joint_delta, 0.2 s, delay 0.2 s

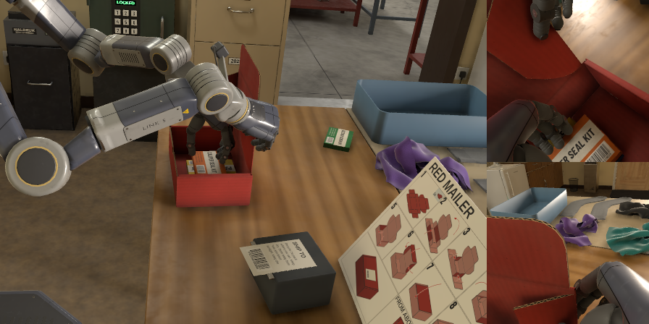R joints 27 48 -43 72 55 -60 26, 646 -90 172, -1 64 -77, 100 2 0, 4, tips 14 39 123, 21 58 125, 4 59 125, -12 49 120, -28 56 109. L joints 7 47 -55 74 20 -77 37, 561 -7 71, -12 1 -99, -97 19 12, 50, tips 14 -18 124, 22 -87 125, 4 -77 125, -12 -77 121, -28 -79 110. Torso joints 607. Base. Camera 446 -1111 675, 16 86 -49, 99 -13 9

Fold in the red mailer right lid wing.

R531499510515518472477526t501484500i500514499m500514499r500515501l500516500 L633391492745450423568498t500502500i499508500m500498500r500498500l500499500 B500500500
